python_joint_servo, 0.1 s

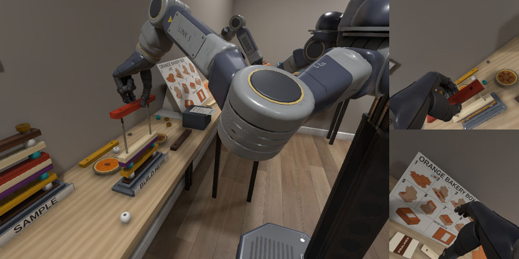R joints 38 60 -16 88 27 -102 -4, 569 -386 254, 9 -4 -99, 99 -7 10, 96, tips 15 -12 123, 21 106 124, 4 106 125, -13 107 122, -28 104 102. L joints 50 84 -67 90 63 -82 33, 581 254 234, 0 0 -100, -100 1 0, 18, tips 15 -32 124, 23 -64 125, 7 -64 125, -10 -43 56, -21 -38 54. Torso joints 600. Base. Camera 258 695 412, 30 -84 -44, -94 -34 2
right.servo_j([0.664, 1.051, -0.285, 1.539, 0.470, -1.782, -0.074])
right.gripper.move(0.096)
right.move_thumb(0.015, -0.012, 0.123)
right.move_index(0.021, 0.106, 0.124)
right.move_middle(0.004, 0.106, 0.125)
right.move_ring(-0.013, 0.107, 0.122)
right.move_little(-0.028, 0.104, 0.102)
left.servo_j([0.880, 1.472, -1.166, 1.564, 1.095, -1.433, 0.582])
left.gripper.move(0.018)
left.move_thumb(0.015, -0.032, 0.124)
left.move_index(0.023, -0.064, 0.125)
left.move_middle(0.007, -0.064, 0.125)
left.move_ring(-0.010, -0.043, 0.056)
left.move_little(-0.021, -0.038, 0.054)
torso.move(0.600)
base.move(0.000, 0.000, 0.000)

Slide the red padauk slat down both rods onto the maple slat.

left.servo_j([0.882, 1.455, -1.177, 1.568, 1.080, -1.423, 0.584])
left.gripper.move(0.003)
left.move_thumb(0.019, -0.064, 0.109)
left.move_index(0.021, -0.047, 0.119)
left.move_middle(0.005, -0.048, 0.117)
left.move_ring(-0.011, -0.043, 0.055)
left.move_little(-0.020, -0.038, 0.055)
